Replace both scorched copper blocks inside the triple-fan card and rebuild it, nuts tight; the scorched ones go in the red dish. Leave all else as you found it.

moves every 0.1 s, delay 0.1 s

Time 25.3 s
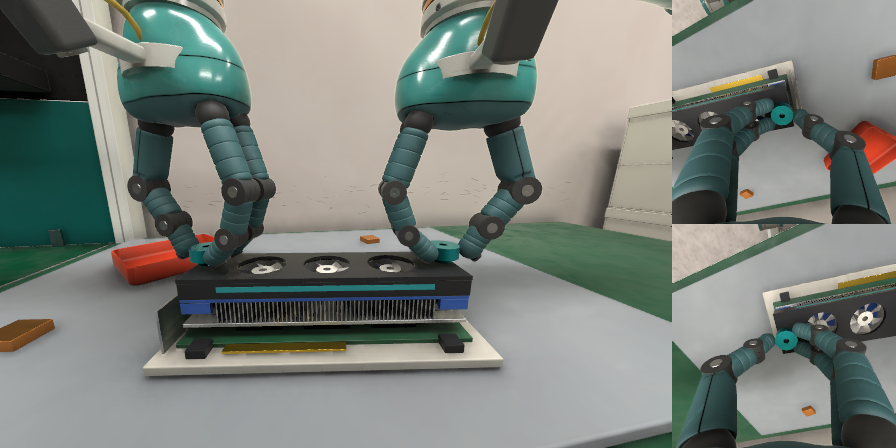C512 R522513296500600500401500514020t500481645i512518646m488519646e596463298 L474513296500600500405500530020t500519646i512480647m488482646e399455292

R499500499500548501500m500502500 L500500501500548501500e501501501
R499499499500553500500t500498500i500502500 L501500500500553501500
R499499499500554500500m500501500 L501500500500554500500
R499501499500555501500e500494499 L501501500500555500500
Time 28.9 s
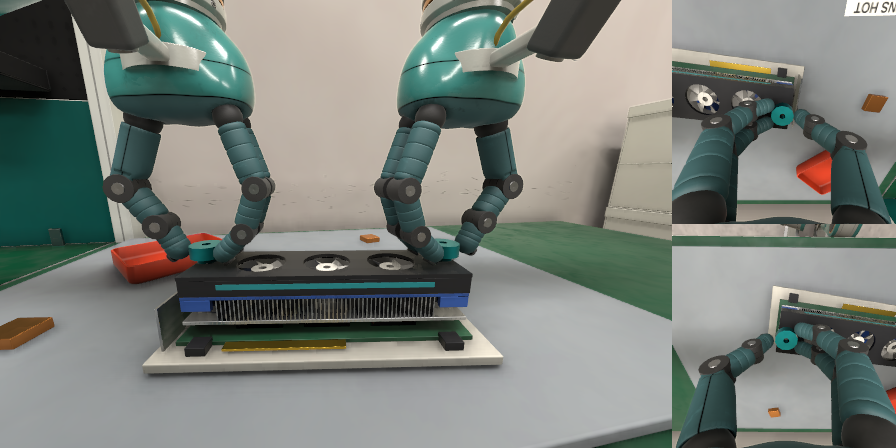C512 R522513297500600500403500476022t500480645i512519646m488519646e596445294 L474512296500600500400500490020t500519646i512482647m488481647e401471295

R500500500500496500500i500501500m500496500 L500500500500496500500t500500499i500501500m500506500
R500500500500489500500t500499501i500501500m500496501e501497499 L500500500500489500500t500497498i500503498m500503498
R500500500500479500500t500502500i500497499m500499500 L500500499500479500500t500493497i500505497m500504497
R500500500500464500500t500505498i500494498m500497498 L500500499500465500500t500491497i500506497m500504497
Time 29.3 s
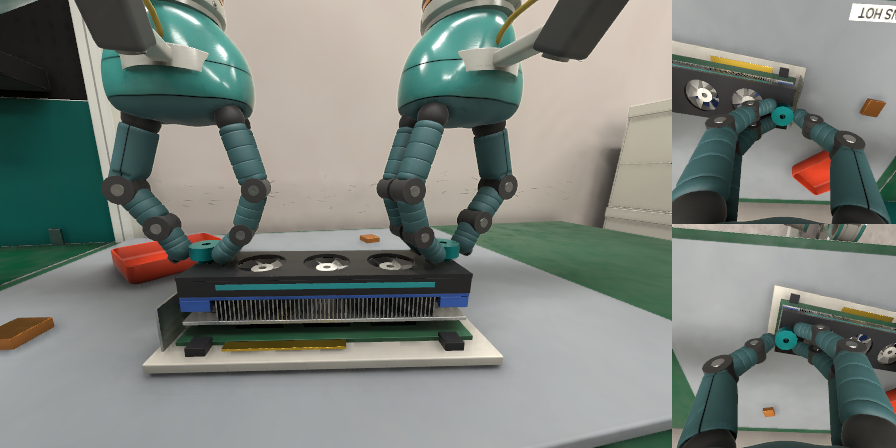C512 R522513297500600500405500467019t500482645i512519647m488516647e596444294 L474512296500600500402500482017t500519646i512484647m488485648e401470295

R500500500500452499500t500504498m500498498 L500500499500452500500t500493498i500505498m500504498
R500500501500447499500i500496499 L501499499500447499500e498493499
R500500500500446499500t500503499i500496499 L501499499500446499500m500505499
R500500500500445500500t500504499m500497499e500505501 L501499500500446499500t500493497i500506498m500506498
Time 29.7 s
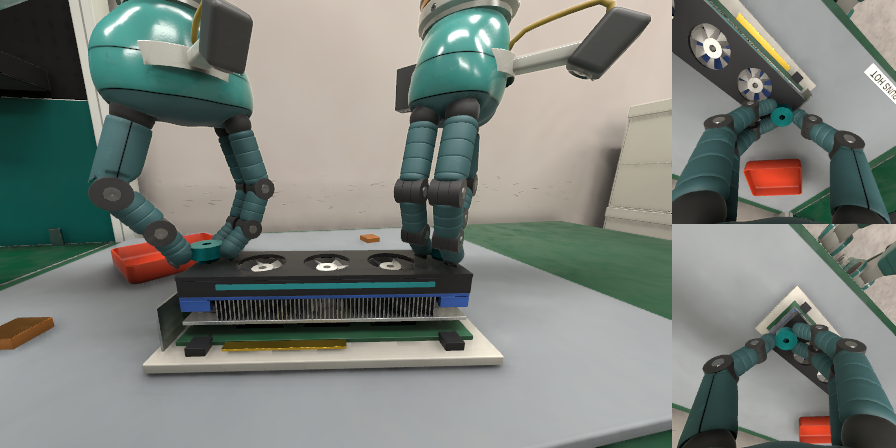C512 R521513297500600500445500416016t500483645i512517646m488516646e596447295 L474513296500600500433500426015t500517645i512484646m488484646e401469295

R500500500500445500500t500505499i500495499m500496499 L501499500500445499500t500492497i500507498
R500500500500446500500t500506498i500494499 L501499500500445499500
R499500500500446499500t500507497i500494498m500495498 L501500500499446499500m500506498e500493499
R500500500500445499500i500494498 L501500501499446500500
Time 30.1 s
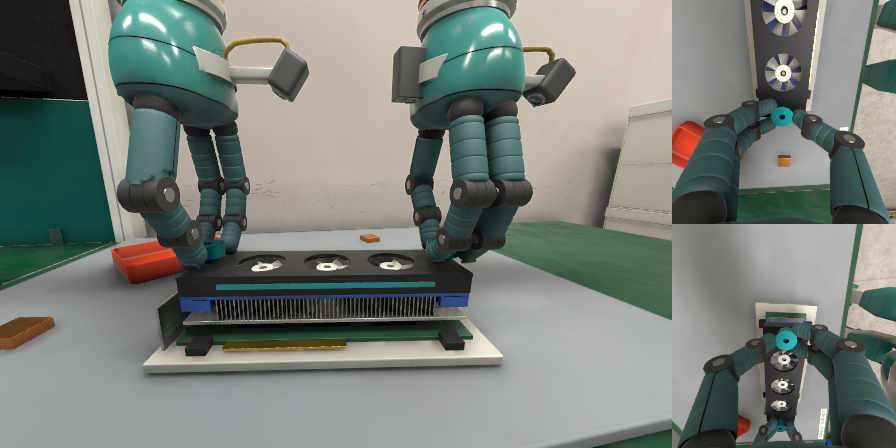C512 R521513297500600500524500403016t500484645i512517646m488515646e596450296 L474512295500600500509500400015t500517645i512484647m488484646e401467295

R500500500500445500500e499504501 L501499501500445500500
R500500500500446500500 L502499501500445500500
R500500500500446500500m500496499 L501500501500446499500
R500500500500445500500 L501499501500446499500
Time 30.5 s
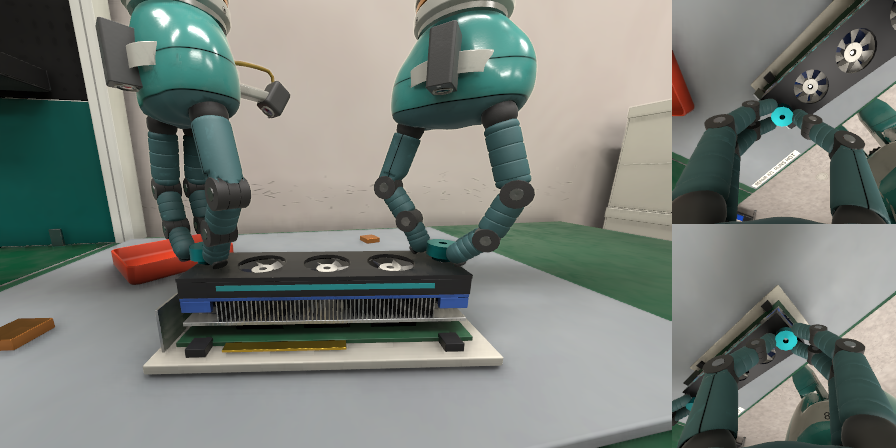C512 R521513297500600500588500452015t500484645i512516646m488515646e596452296 L475513296500600500579500439015t500517645i512485647m488485646e401465295

R500500500500445500500e500503501 L501499502500446500500e499491499
R500499500500445500500 L500500502500446500500
R501500500500445500500 L500499502500445499500
R501500500500446500500 L500499502500445499500
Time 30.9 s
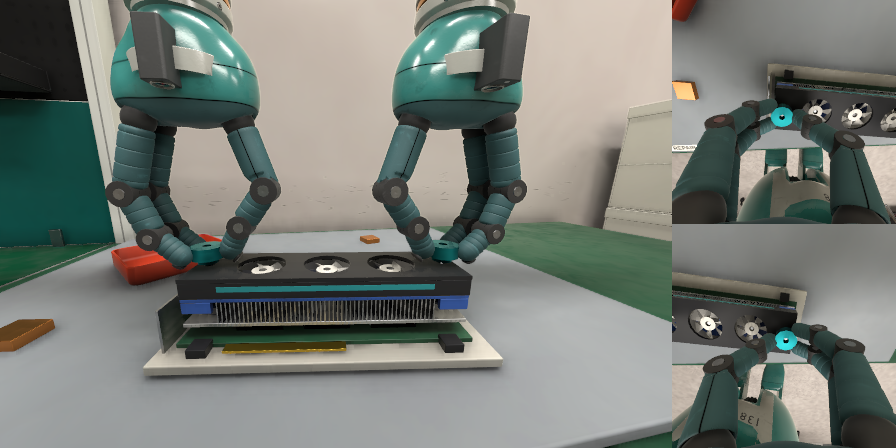C512 R521513296500600500595500532015t500484645i512516646m488515646e596455297 L475513296500600500599500516015t500516645i512485647m488484646e400462294

R500500500500446500500e499505501 L500500501500446500500
R501500500500445500500 L499500501500446500500e499493499
R501499500500445500500 L499499501500445499500
R501500500500446499500 L499499501500445499500
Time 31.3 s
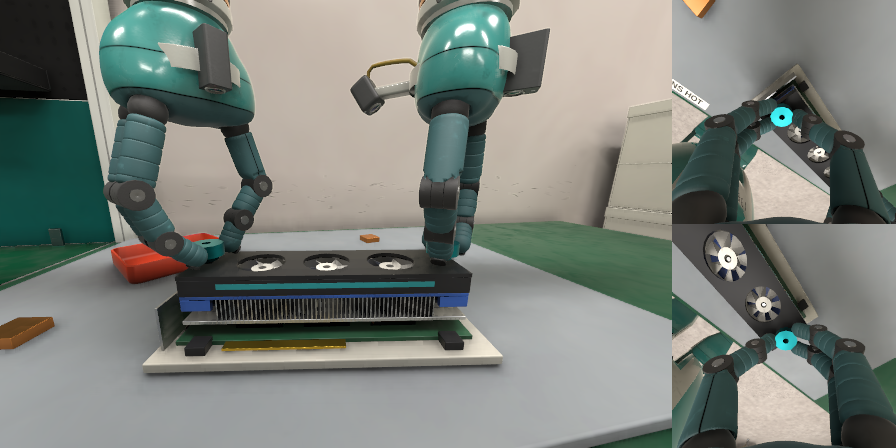C512 R521512296500600500540500591015t500484645i512516646m488515646e596457297 L475512296500600500555500584015t500516645i512484647m488484646e400460294

R500500500500446499500e499503501 L499499501500446500500
R501499500500445500500 L499499501500446500500
R501499501499445500500 L499499500500446499500
R500499501499445499500 L499498500500445499500e497490497
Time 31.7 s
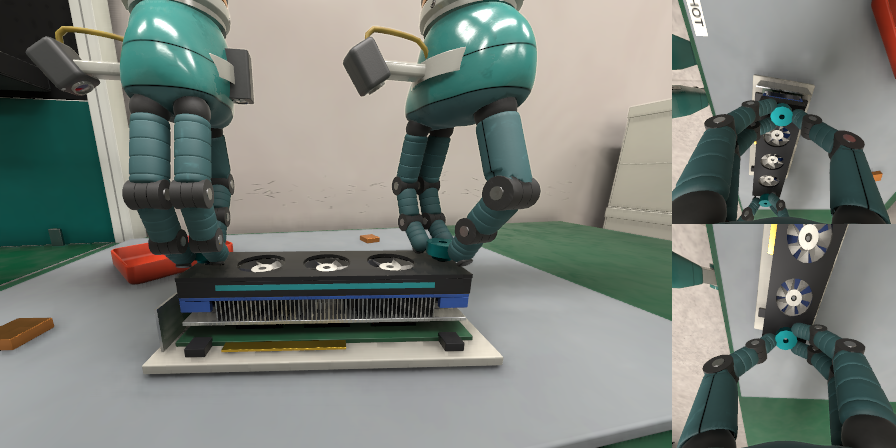C512 R521512296500600500460500592015t500484645i512516646m488515646e596459297 L474513297500600500476500597015t500516645i512484647m488484646e400458293

R500499501500445499500e500503501 L499498500499445499500
R501498501500445500500 L499498499500446500500
R500498500500449500500 L499498499500450500500
R500498500500469500500 L500500499499468500500
